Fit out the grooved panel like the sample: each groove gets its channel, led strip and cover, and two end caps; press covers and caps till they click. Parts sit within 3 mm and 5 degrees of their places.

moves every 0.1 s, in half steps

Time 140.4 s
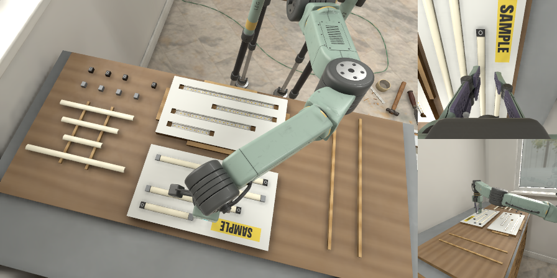C568 R501663269500600500478500403029e571612326

B500493500
B499488500
B499484500
B498479500
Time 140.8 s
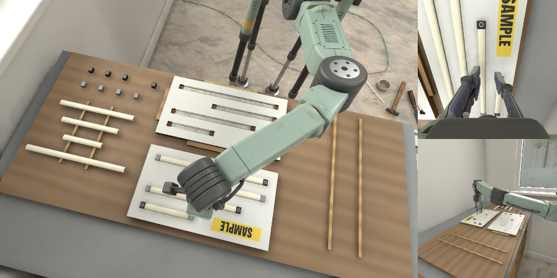C568 R497663271500600500478500403029e567612327

B498476500
B498471500
B498468500
B497464499
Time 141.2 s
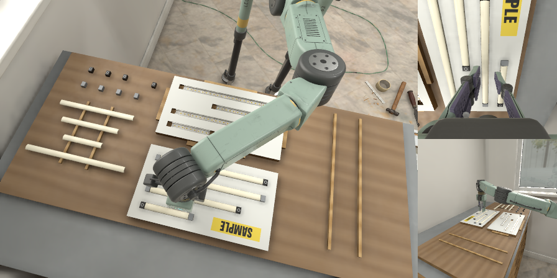C568 R486663275500600500478500403029e556612331

B497462499
B497459500
B497458500
B497457500
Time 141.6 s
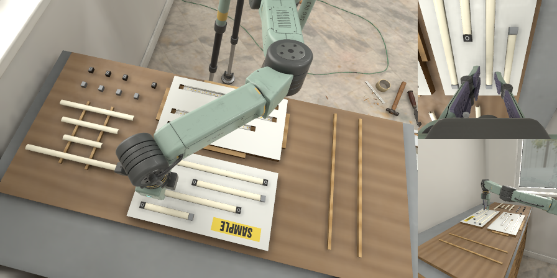C568 R470663282500600500478500403029e540612338

B497455500
B497456500
B497456499
B497458499
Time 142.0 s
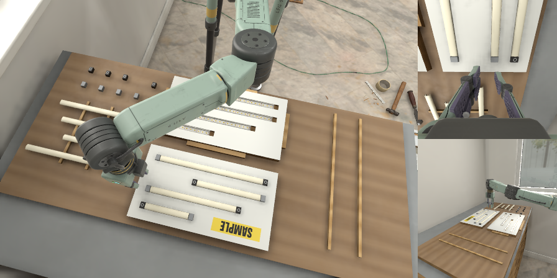C568 R452663289500600500477500403029e522612345

B497458500
B497461500
B498462500
B498465499
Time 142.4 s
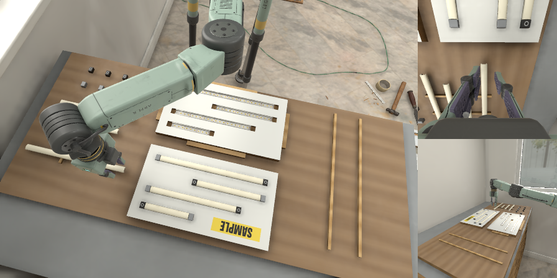C568 R436663295500600500477500403029e506612351

B498468500
B498472500
B498477500
B498481500
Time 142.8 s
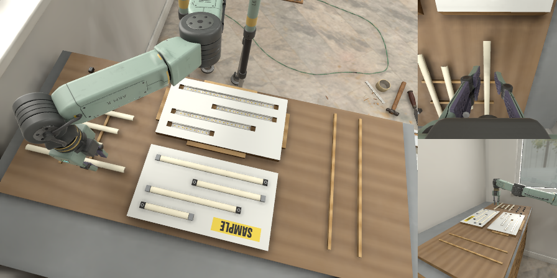C568 R424663300500600500477500403029e495612356

B499485500
B500490500
B500495500
hold
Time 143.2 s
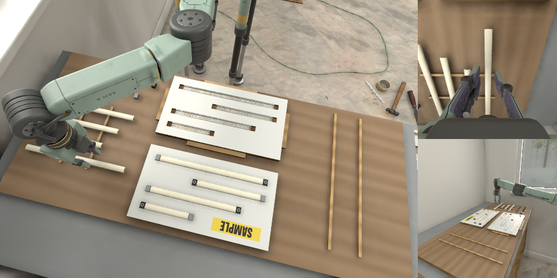C568 R420663301500600500477500403029e490612357

hold
R490504503
R475508505
R455516509
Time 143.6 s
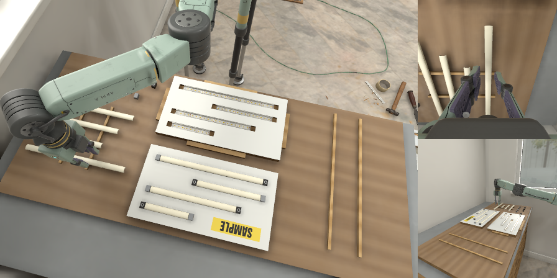C568 R418664302500600500477500403029e488613357

R443524509
R445532510
R459532507
R475528503
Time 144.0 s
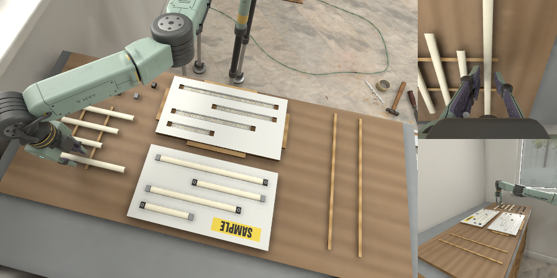C568 R407670304500600500477500403029e479616358

R490520501
R498510500
hold
R500500500
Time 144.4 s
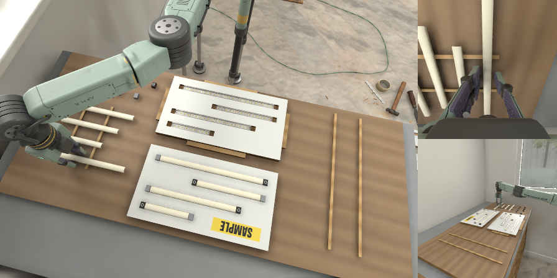C568 R405673304500600500477500403029e478617358

hold
R500500500500500500480
hold
hold
hold
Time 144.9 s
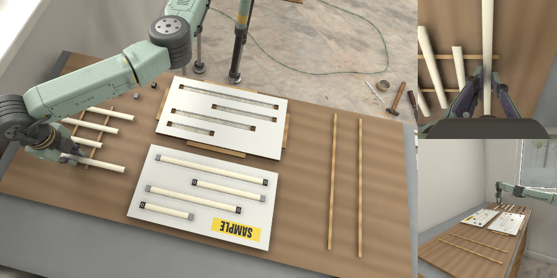C568 R405673304500600500477500403016e478617358

hold
hold
R500498500500500500493
R502486502
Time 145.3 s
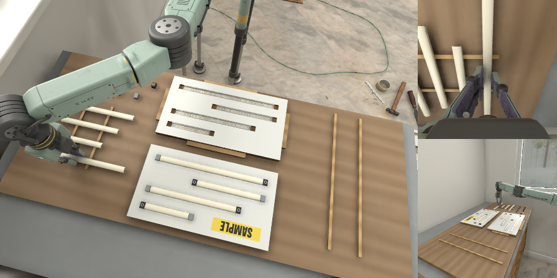C568 R405672304500600500477500403016e478617358

R507470505
R531454514
R555448527
R582460538
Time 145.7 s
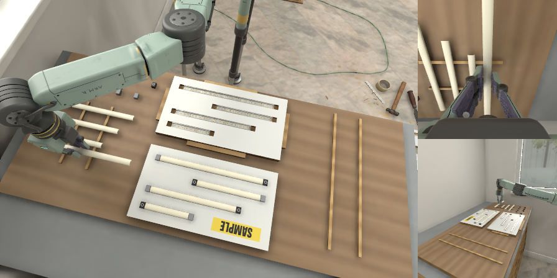C568 R414663308500600499477499403016e486612358

R597480545
R603494548
R603498550
R607500553
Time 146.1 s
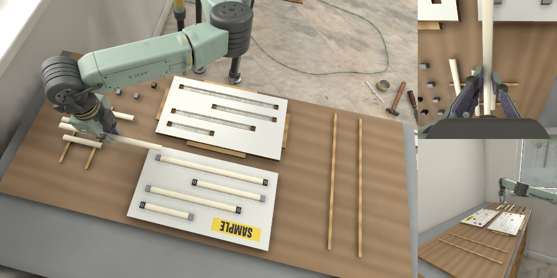C568 R435661318500600499477499403016e512608360

R605500552
R605502550
R605502550
R607500551
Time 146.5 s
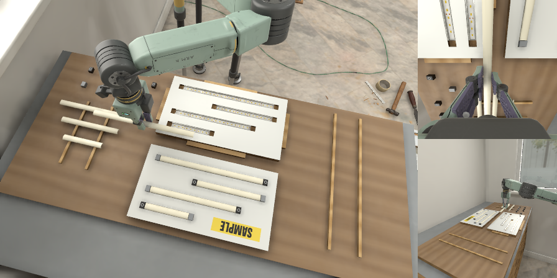C568 R457662329500600499477499403016e535607369

R605500550
R603502550
R603500550
R603500550
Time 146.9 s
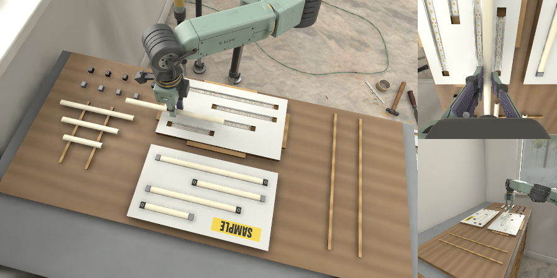C568 R479661339500600499477499403016e555608383

R607500551
R605502550
R607502551
R603502550
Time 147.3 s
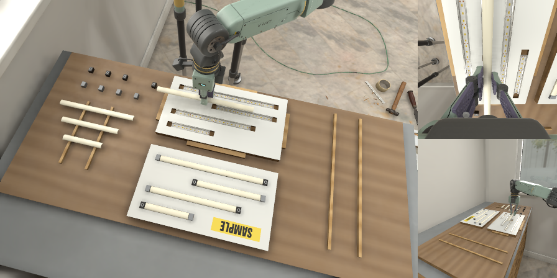C568 R502662350500600499477499403016e571611402

R593506545
R578514537
R559520527
R534522516
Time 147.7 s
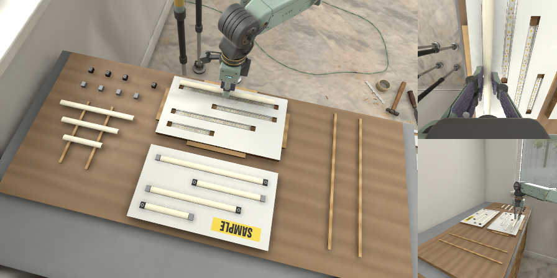C568 R517665357500600500477500403016e580615420

R515522508
R504514502
hold
hold
R500502496
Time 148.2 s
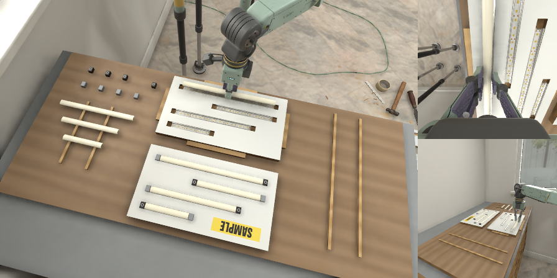C568 R518667358500600500477500403016e581617422

R501504494
R500506496
R500508498
R500510500
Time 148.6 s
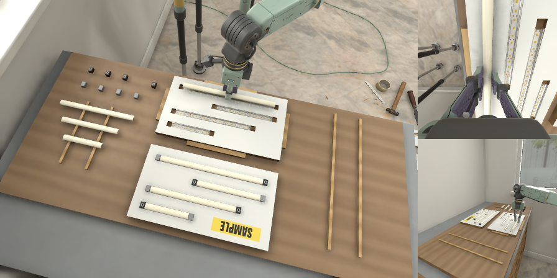C568 R518668357500600500477500403016e581618421

R500512500
R500510500
R500506500
hold
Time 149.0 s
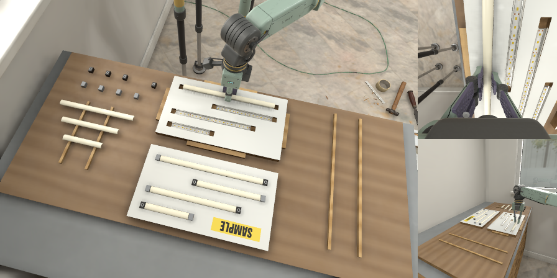C568 R518670357500600500477500403016e581619421

hold
R500500500500500500510
R500500500500500500506
hold
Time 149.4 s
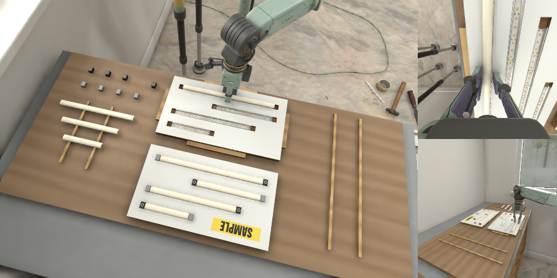C568 R518670357500600500477500403022e581619421

hold
hold
R498492500
R498484502
R500486502
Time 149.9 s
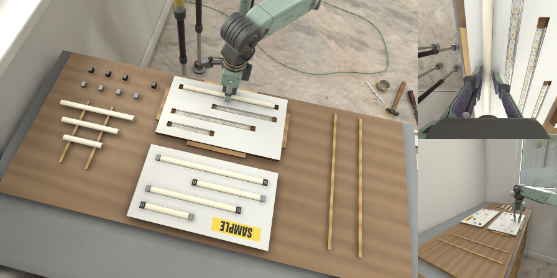C568 R517669357500600500477500403022e581618421

R500490500
hold
hold
hold
R500500500500500500478
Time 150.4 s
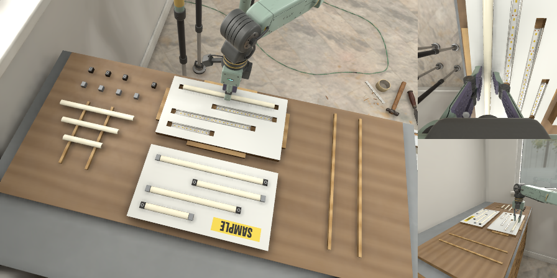C568 R517668357500600500477500403022e581617421

hold
hold
hold
hold
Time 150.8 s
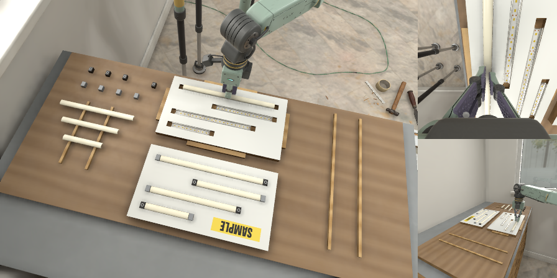C568 R517668357500600500477500403002e581617421

hold
R502504500
R502512500
R500518500
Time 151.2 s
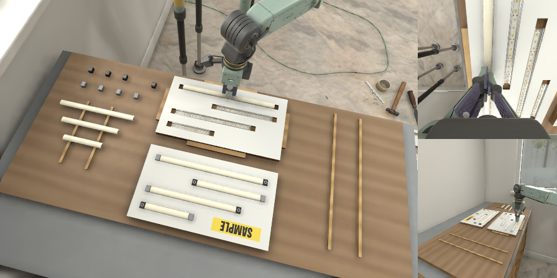C568 R518669357500600500477500403000e581618421

R500520500
R500524500
R500532500
R500534500
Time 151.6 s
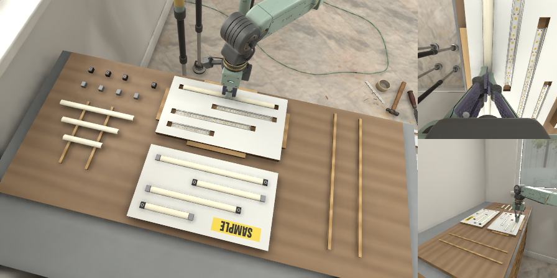C568 R518670357500600499477499403000e581618421

hold
R500528500
R500516500
R500508500
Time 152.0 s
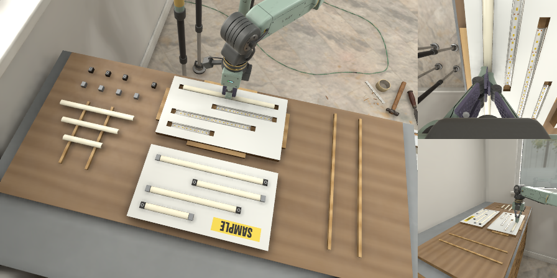C568 R518670357500600500477500403000e581618421

R500504500
R500502500
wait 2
R496490500500500500524
R490476499
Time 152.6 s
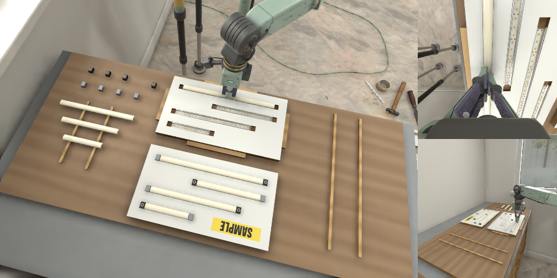C568 R517669357500600500477500403000e581618421

R465466492
R438464483
R414476476
R403488473
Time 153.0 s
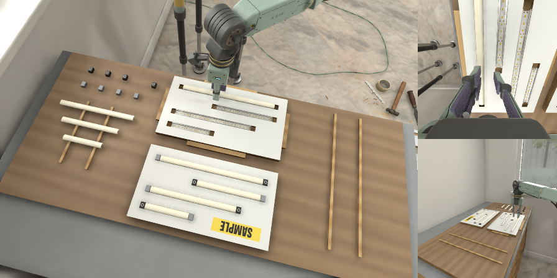C568 R506662354500600500477500403030e576612410

R396498474
R395500472
R395502472
R398502474
